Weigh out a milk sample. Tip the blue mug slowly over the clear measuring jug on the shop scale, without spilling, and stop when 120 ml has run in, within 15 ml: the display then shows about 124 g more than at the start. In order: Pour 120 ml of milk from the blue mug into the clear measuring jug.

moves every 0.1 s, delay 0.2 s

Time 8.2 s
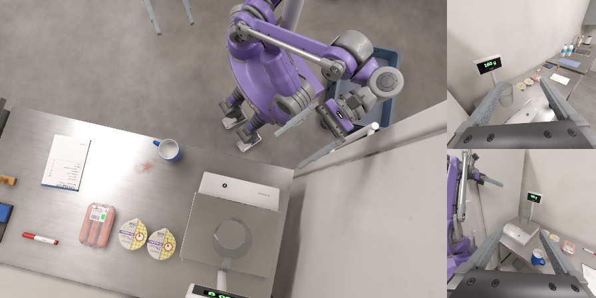C580 R472669358533524409406497466080e553671410 L539661274420527447443494582080e526686375

hold
L500497500
L501492500501500498500
L502484501501500496500
L501475502502500495500
L500466504504501493500
L497458507506502491500
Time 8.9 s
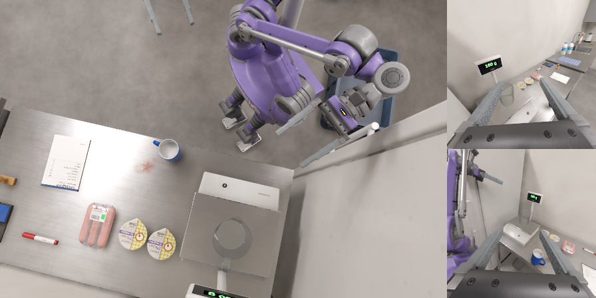C580 R472669358533524409406497466080e553671410 L540656274421530447443495582080e527684373

L494460508508505490500
L491470508509508489500
L487485504510511489500
L484499499509512491500
L480511493508514492500
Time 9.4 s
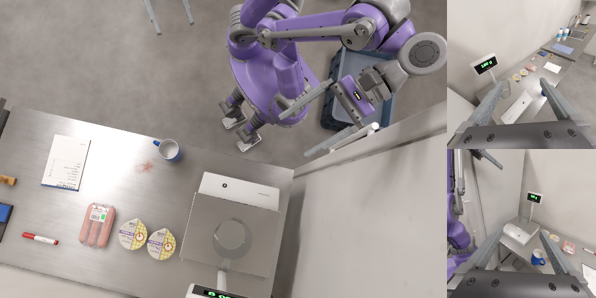C580 R472669358533524409406497466080e553671410 L537638278425551459449494586080e541673361

L474520488508515493500
L468527486506514493500
L464531486504513494500
L461532490503511496500
L460533493502509497500
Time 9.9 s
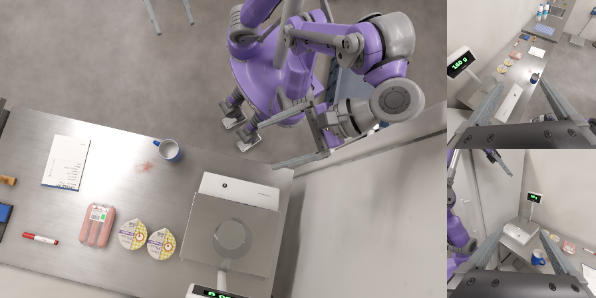C580 R472669358533524409406497466080e553671410 L523647273427567487471488595080e558667354

L461535497501507498500
L462536500501506498500
L463537504501506498500
L465539507500505499500
L467541510500504500500
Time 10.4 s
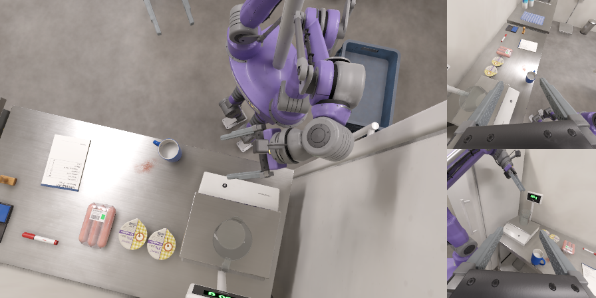C580 R472669358533524409406497466080e553671410 L502665271430571500486486598080e566667356

L470542512500503499500
L474544514
L478545514499501500500
L482547515498500500500
L485548514
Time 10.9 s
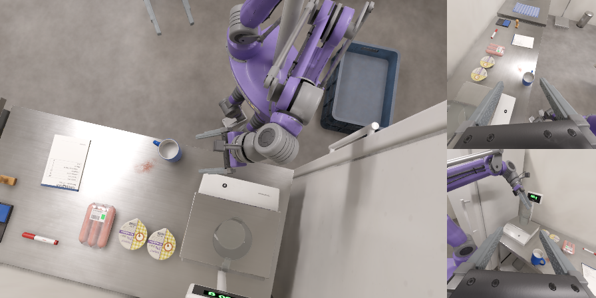C580 R472669358533524409406497466080e553671410 L486688277431573504492486599080e575668361

L489550512498499499500
L493551511498498499500
L496551509497498499500
L497551508497498499500
L497552507497498500500
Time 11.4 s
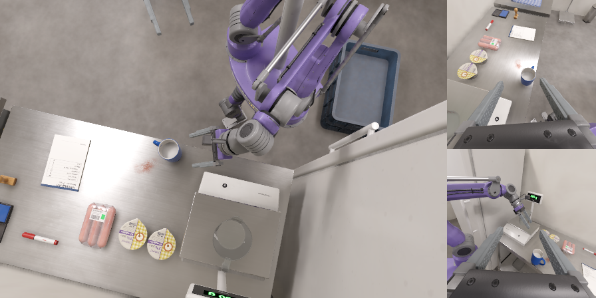C580 R472669358533524409406497466080e553671410 L479715284432573501490490599080e585670366

L496552506496498500500
L493550508496500500500
L489548512496501500500
L487542514497502501500
L487533515498503501500
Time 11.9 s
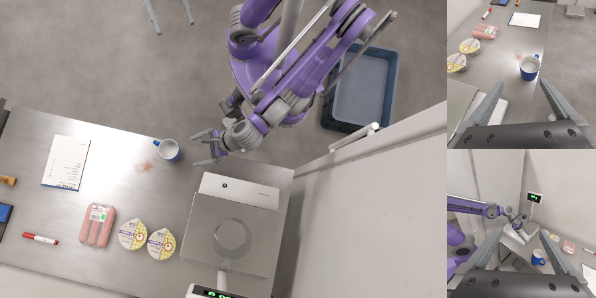C580 R472669358533524409406497466080e553671410 L476742289431572494488497599080e590671365

L489522513498503501500
L493513510499502501500
L496507506
hold
hold
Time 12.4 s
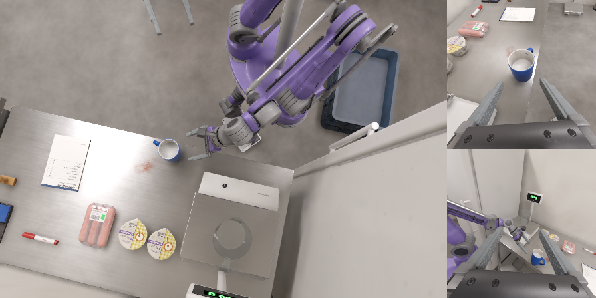C580 R472669358533524409406497466080e553671410 L471756295429571494492500600080e588669357

L500500500
L498503500
L495508499
L490516499
L485523498
L480527498
